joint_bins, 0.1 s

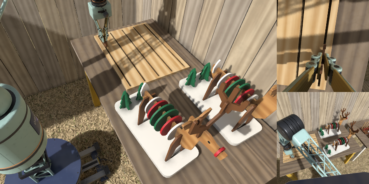R joints -34 46 105 0 29 125, 670 426 85, 0 0 -100, -100 2 0, 7. Torso joints 128. Base. Camera 336 -698 875, 31 57 -76, 89 -46 1

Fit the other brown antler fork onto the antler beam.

128 127 128 128 129 128 0 128 128 128 128
